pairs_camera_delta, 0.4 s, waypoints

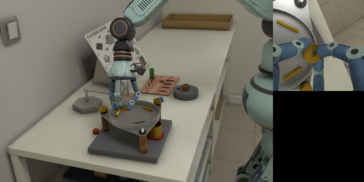R -49 51 1046, -2 100 -2, -96 -2 -27, 18, tips 0 -23 146, 5 2 138, -20 12 147. Base. Camera 647, -5 -91 -41

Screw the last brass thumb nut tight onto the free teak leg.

position x=+58 y=+30 z=-21 rotation rx=-4.0 ry=-10.6 rz=-5.0 grip=-15 thumb thumb_x=+0 thumb_y=+15 thumb_z=-6 index index_x=+0 index_y=+0 index_z=-1 middle middle_x=+12 middle_y=-18 middle_z=-9 | base forward=+0 left=+1 turn_left=+0.0
